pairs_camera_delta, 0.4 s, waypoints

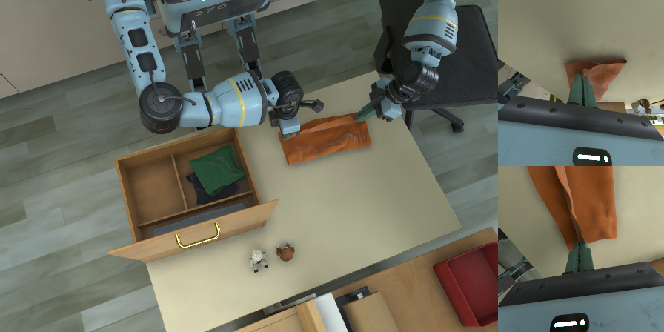R 106 -90 1283, 7 47 88, 24 85 -47, 2. L 326 -145 1303, -54 40 74, 3 89 -46, 2. Base. Camera 2017, 1 -34 -94

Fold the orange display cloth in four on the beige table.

R: position x=-1 y=+0 z=+18 rotation rx=+0.1 ry=+0.0 rz=+0.2 grip=-2 | L: position x=-2 y=+0 z=+19 rotation rx=+0.2 ry=+0.0 rz=+0.1 grip=+3 | base forward=+0 left=+0 turn_left=+0.0
